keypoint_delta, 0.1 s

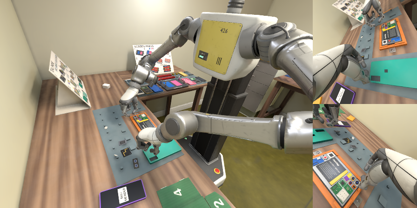R -104 483 632, 10 99 -8, -64 0 -77, 7, tips 17 34 122, 18 68 124, 7 46 78, -11 44 71. L 4 475 388, 0 100 0, 87 0 -50, 1, tips 18 -38 122, 19 -64 124, 7 -47 80, -11 -44 71. Base. Camera 528, 4 54 84, 100 -7 0

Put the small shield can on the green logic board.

R448499471502500511509500496t500500501i500500500m500500501r500500500 L500500500500500500500500500t500500501i499500500m500500500r500500500 B500500500
